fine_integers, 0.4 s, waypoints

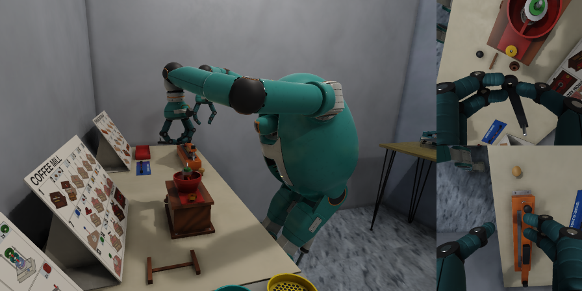R 343 -293 255, 1 0 -100, 100 1 1, 38, tips 0 -28 145, 12 27 146, -12 27 146. L 518 73 234, -4 -3 -100, 91 42 -5, 11, tips 0 17 129, 12 -14 131, -12 -9 131. Base. Camera 632 939 442, -28 -93 -24, -96 28 2
34289,-29250,25483,22059,22197,121,3777,0,-2806,14544,1151,2657,14640,-1151,2705,14649,51844,7254,23441,-16829,-26245,737,1079,0,1683,12939,1151,-1361,13096,-1152,-851,13081,0,0,0

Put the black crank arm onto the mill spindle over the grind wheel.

34288,-29303,25466,22061,22200,127,3794,0,-2756,14534,1151,2645,14631,-1151,2715,14643,51846,7196,23454,-16831,-26245,731,0,0,830,12395,1152,-260,12397,-1151,-648,12891,0,4988,0
